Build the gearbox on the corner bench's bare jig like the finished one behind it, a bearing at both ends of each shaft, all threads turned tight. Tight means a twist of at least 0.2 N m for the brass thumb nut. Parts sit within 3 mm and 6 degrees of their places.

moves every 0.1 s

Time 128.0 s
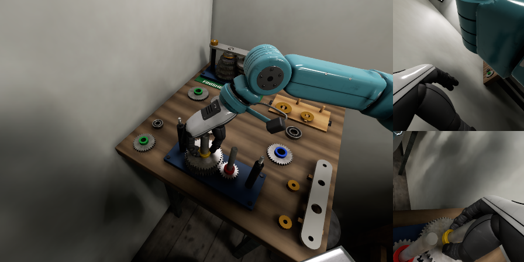C549 R503591315500600500401500486022t517524625i524562626m507562625e596554310 L409557220510588547480548414096t515512623i521394624m504394625e423589161 E484550

Rt499500500i500499500m500499500
R500498500t500499500i500501500m500501500
R500496500t500499500i500502500m500502500
R500486500t500499500i500502500m500502500
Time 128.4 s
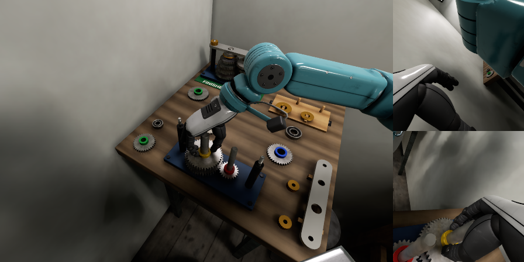C549 R503590315500600500401500486027t517522625i524564626m507564626e596553310 L409557220510588547480548414096t515512623i521394624m504394625e423589162 E484550

R500475500t500498500i500503500m500503500
R500461500t499494499i500510499m500509499
R500454502i500510499m500511499
R502462512t499498500
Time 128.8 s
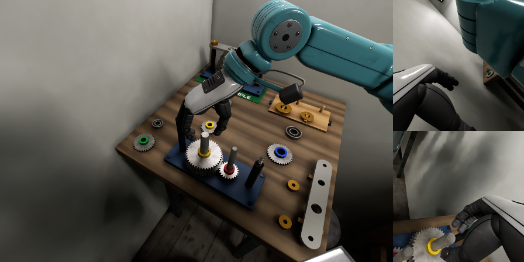C549 R503573316500600500401500486041t516517624i524574625m507573625e595547313 L409557220510588547480548414096t515512623i521394624m504394625e423589162 E484550

R504479524t499500500m500504500
R507504533t499501500
R507526537e500509499
R507536539e499512499
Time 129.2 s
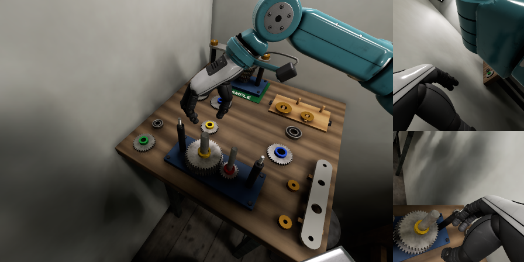C549 R506577331500600500401500486042t515518624i524575625m507575625e594547313 L409557220510588547480548414096t515512623i521394624m504394625e423589161 E484550

R507537539
R507539537
R507540532
R505535522
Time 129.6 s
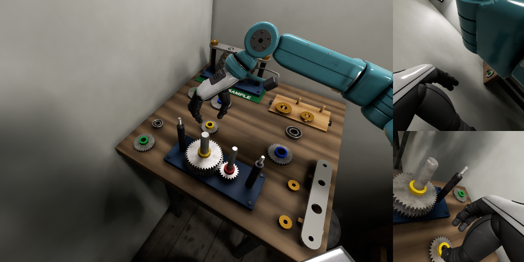C549 R509593345500600499401500486042t515518624i524575625m507575625e591554313 L409557220510588547480548414096t515512623i521394624m504394625e423589161 E484550

R502527512
R501515504
R500505501
hold
hold
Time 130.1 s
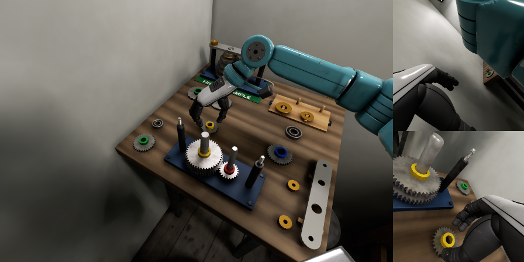C549 R509599347500600500401500486042t515518624i524575625m507575625e590557313 L409557220510588547480548414096t515512623i521394624m504394625e423589161 E484550

hold
R500506500t500503500i500497500m500498500
R500511500t500505500i500495500m500495500
R500509499t500505500
R500503500t500504500i500495500m500495500
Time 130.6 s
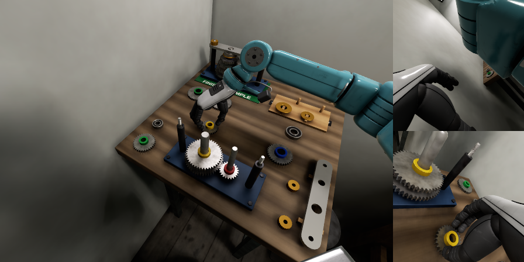C549 R509602347500600500401500486034t515522624i524571625m507571625e590558312 L409557220510588547480548414096t515512623i521394624m504394625e423589161 E484550

Rt500504500i500495500m500495500
R500500500t500504500i500495500m500495500
Rt500504500i500495500m500495500
Rt500504500i500495500m500495500
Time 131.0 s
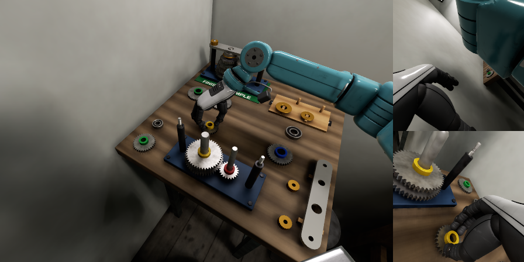C549 R509602347500600500401500486025t516525624i524566625m507566625e590558312 L409557220510588547480548414096t515512623i521394624m504394625e423589161 E484550

Rt500501500i500495500m500495500
Rt500499500i500495500m500495500
Rt500503499i500499499m500499499
Rt500512497i499497498m500497498
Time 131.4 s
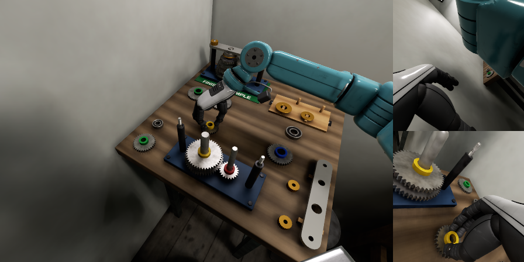C549 R509602347500600500401500486020t515526625i524561625m507561625e590558312 L409557220510588547480548414096t515512623i521394624m504394625e423589161 E484550

R500498499t501519495i499495498m499495497
R501488495500499500500t501519495i499492498m499493497
R503475490500498500500m499492497
R505464479500497500500i498491497m500491496e512482498
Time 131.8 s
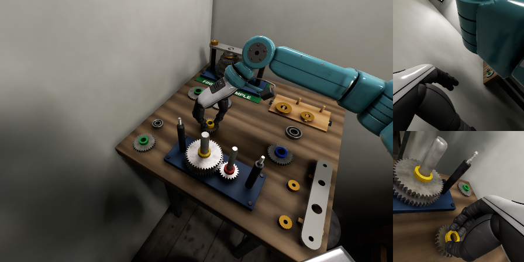C549 R509599346500600500401500485017t515530624i524562625m506563625e591556312 L409557220510588547480548414096t515512623i521394624m504394625e423589161 E484550

R506457470500496500500
R508454465500495500500
R508455465499495500500
R508455464499495500500
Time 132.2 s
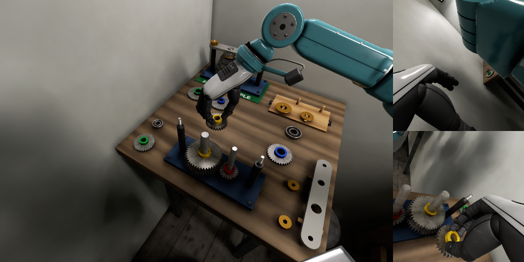C549 R512581333500600501402500479017t515530624i524561625m506562625e598549310 L409557220510588547480548414096t515512623i521394624m504394625e423589162 E484550

R508458462499495500500
R510470456499495500500
R511485453499495500500e517490489
R509501461499496500500
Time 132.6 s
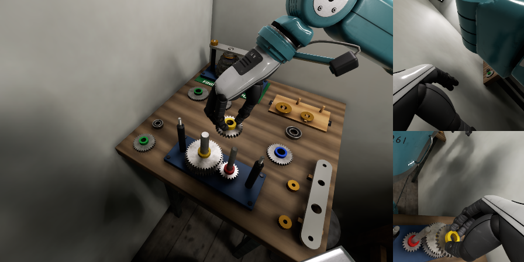C549 R517566313500600501404500471017t515530624i524561625m507562625e604543307 L409557220510588547480548414096t515512623i521394624m504394625e423589162 E484550

R506511473499497500500
R502510487
R501504496
hold
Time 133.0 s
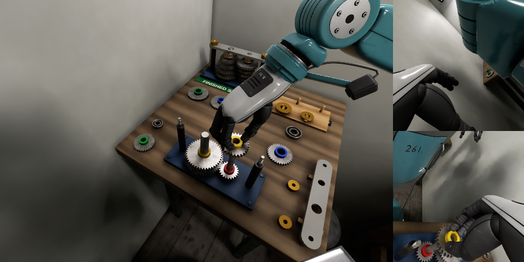C549 R518569306500600500405500469017t515530624i524561625m507562625e607544304 L409557220510588547480548414096t515512623i521394624m504394625e423589161 E484550

hold
R500505500
R501511499
R501518499
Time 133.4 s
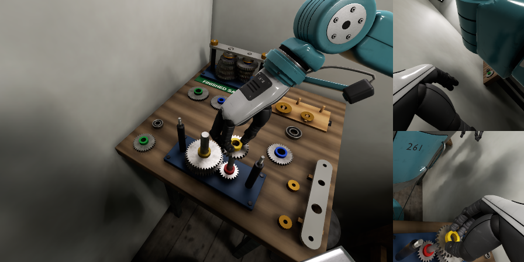C549 R518572306500600500405500469017t515530624i524561625m507562625e607545304 L409557220510588547480548414096t515512623i521394624m504394625e423589161 E484550

R501523500
R500532501
R500538500
R500533500
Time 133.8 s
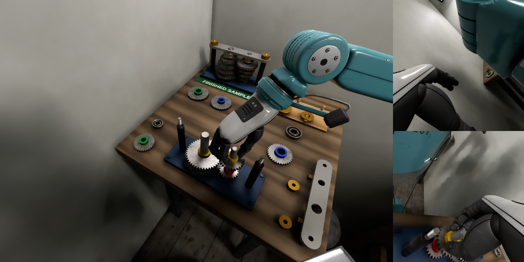C549 R519585306500600500405500469017t515530624i524561625m507562625e609550302 L409557220510588547480548414096t515512623i521394624m504394625e423589161 E484550

R500522500
R500510500
hold
R500500500
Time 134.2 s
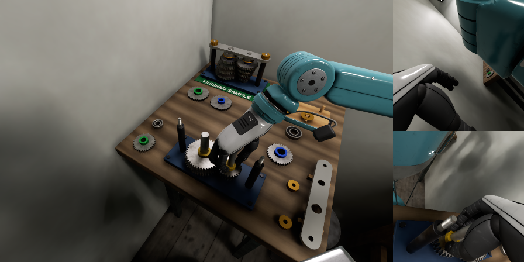C549 R519591306500600500405500469017t515530624i524561625m507562625e609552300 L409557220510588547480548414096t515512623i521394624m504394625e423589161 E484550

hold
Rt502513496i499494498m499493498
Rt500504499i500498499m500498499
Rt500499500i500501500m500501500
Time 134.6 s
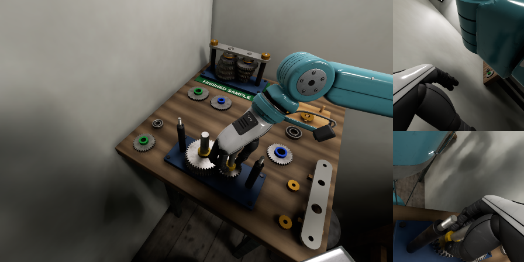C549 R519591306500600500405500469018t515529624i524562625m506563625e609552300 L409557220510588547480548414096t515512623i521394624m504394625e423589161 E484550

R500498500t500499500i500501500
R500496500t500499500i500502500m500502500
R500487500500502500500t500498500i500502500m500502500
R500476500500504500500t500495500i500507500m500506500
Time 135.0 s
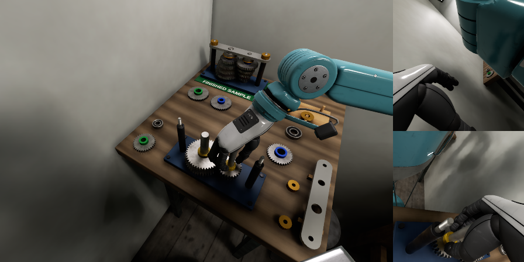C549 R519588306500600500405500470022t515527624i524564625m506565625e609551301 L409557220510588547480548414096t515512623i521394624m504394625e423589161 E484550

R499463501500508500500t500490500i500512500m500510500e501482503
R498455505500512500500t500492500m500509500
R496458519500514499500m500506500
R493468534500515500500
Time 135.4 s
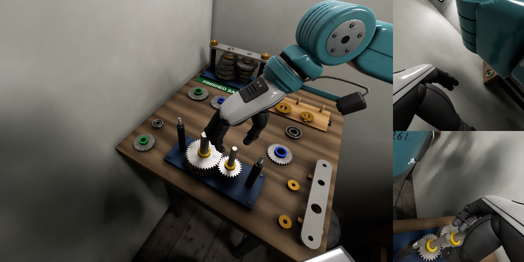C549 R518573308500600500402500482040t515519624i524575625m506574625e608544303 L409557220510588547480548414096t515512623i521394624m504394625e423589162 E484550

R490480545500515500500
R489491549500515500500
R489501550500514500500
R489509550501514500500
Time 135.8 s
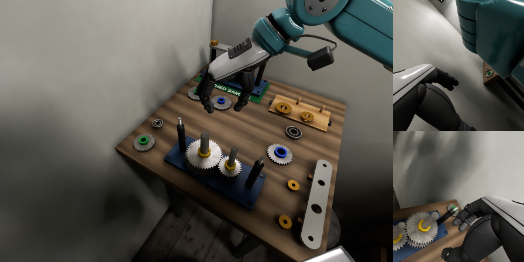C549 R513566329500600499400500507042t515518624i524576625m506576625e601543309 L409557220510588547480548414096t515512623i521394624m504394625e423589162 E484550

R489517549501515500500e484503510
R489522548501515500500
R490525547501515500500
R490528545501515500500
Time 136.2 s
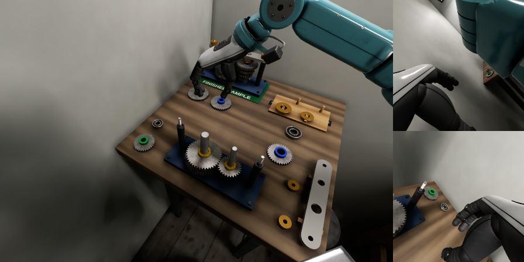C549 R509574350500600499404500528042t515518624i524576625m506576625e593545313 L409557220510588547480548414096t515512623i521394624m504394625e423589162 E484550

R490527545501515500500
R490527545501514500500
R490528545501514500500
R490528546501515500500
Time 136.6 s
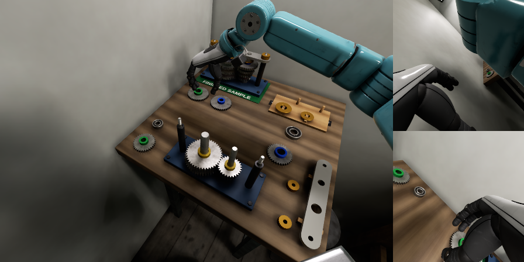C549 R504585369500600499412500548042t515518624i524576625m506576625e583549317 L409557220510588547480548414096t515512623i521394624m504394625e423589162 E484550

R490528545501515500500e469505509
R491527542501514499500
R493524533502511499500
R496520522502507500500
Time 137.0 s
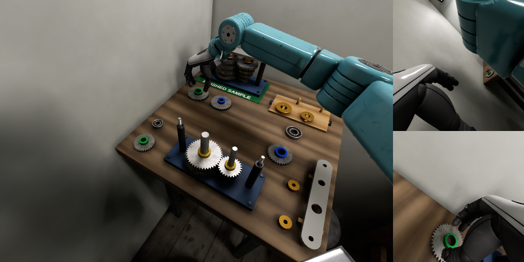C549 R501596386500600499424501564042t515518624i524576625m506576625e570551321 L409557220510588547480548414096t515512623i521394624m504394625e423589161 E484550

R498512511
R499505504501501500500
hold
hold
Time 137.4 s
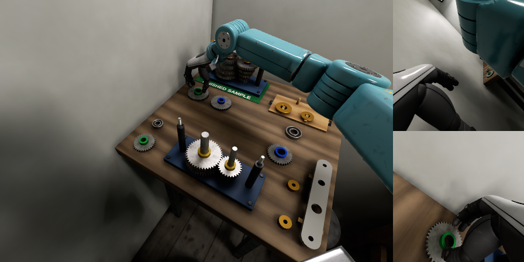C549 R500599389500600500425500567042t515518624i524576625m506576625e567552321 L409557220510588547480548414096t515512623i521394624m504394625e423589161 E484550

R501504500t500502500i500498500m500498500
R501508500t500504500i500499500m500499500
R501510500t501510499i500496500m500496500
R500508500t500502500i500500501m500499500
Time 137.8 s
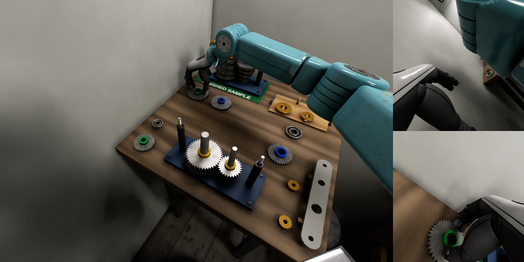C549 R500601389500600500425500567036t515522624i524574625m506574625e567554320 L409557220510588547480548414096t515512623i521394624m504394625e423589161 E484550

R500505500t500498500i500499500
hold
hold
hold
Rt500501500i500498500m500498500
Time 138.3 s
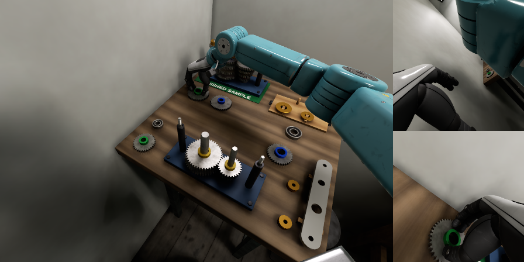C549 R500602389500600500425500567036t515522624i524573625m506573625e567554320 L409557220510588547480548414096t515512623i521394624m504394625e423589162 E484550

Rt500503500i500496500m500496500
Rt500504500m500496500
Ri500496500m500496500
Rt500503500i500496500m500496500
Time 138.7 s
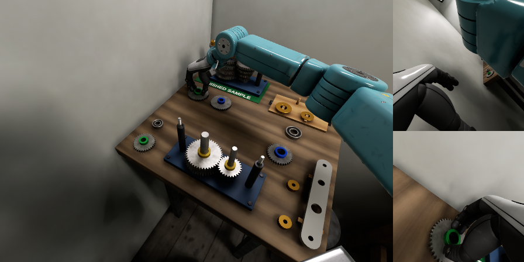C549 R500602389500600500425500567030t515524624i524569625m506569625e567554320 L409557220510588547480548414096t515512623i521394624m504394625e423589162 E484550

Rt500504500i500496500m500496500
Ri500496500m500496500
Rt500499500i500496500m500495500
Rt500501500i500501500m500499500
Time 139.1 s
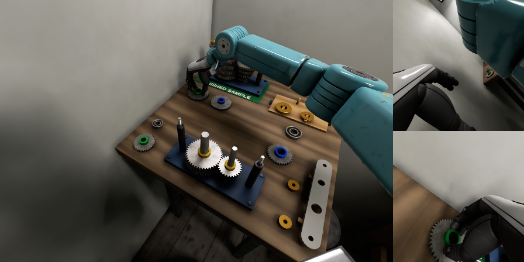C549 R500602389500600500425500567026t515524624i524565625m506565625e567554320 L409557220510588547480548414096t515512623i521394624m504394625e423589162 E484550

Rt500509498i499497499m500497498
Rt501518495i499494498m500494497
Rt502524493i499490497m499491496
hold
Rt501518495i499492498
